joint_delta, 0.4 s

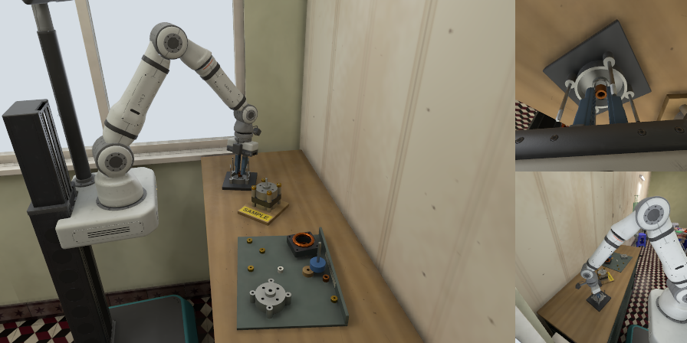R joints -13 28 115 -8 47 154, 491 73 51, -14 -14 -98, 70 -72 0, 15. Torso joints 538. Camera 237 -1171 735, 22 85 -48, 97 -25 -1

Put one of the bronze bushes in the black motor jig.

R499512499499489503485
